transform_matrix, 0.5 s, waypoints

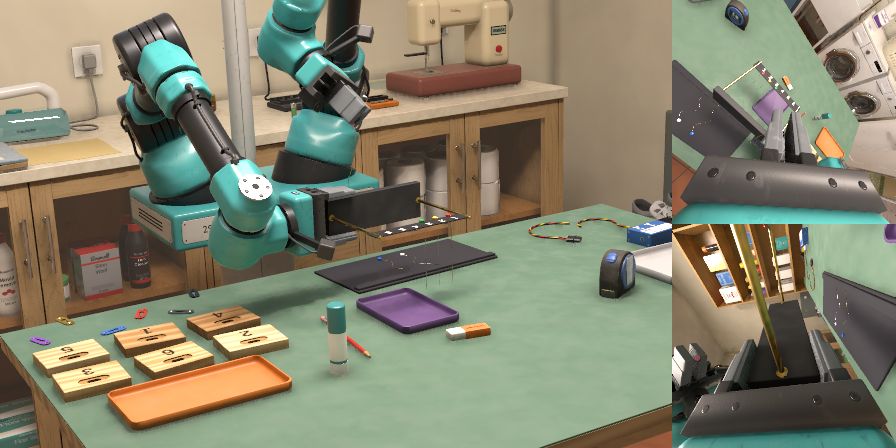R 699 -140 931, -7 100 -1, 0 -1 -100, 60. L 679 -99 1086, 78 24 -57, 54 -73 42, 8. Camera 2222 -937 1401, -86 44 -27, 47 88 -5
right matrix: 0.998 -0.003 -0.070 0.699 0.070 -0.009 0.997 -0.140 -0.003 -1.000 -0.009 0.931; gripper: 0.060
left matrix: 0.320 0.536 0.782 0.679 0.633 -0.735 0.244 -0.099 0.705 0.416 -0.574 1.086; gripper: 0.008

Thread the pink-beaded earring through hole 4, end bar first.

right matrix: 0.997 0.002 -0.072 0.699 0.072 0.001 0.997 -0.140 0.002 -1.000 0.001 0.932; gripper: 0.050
left matrix: 0.250 0.564 0.787 0.778 0.702 -0.665 0.254 -0.088 0.667 0.489 -0.563 1.078; gripper: 0.007
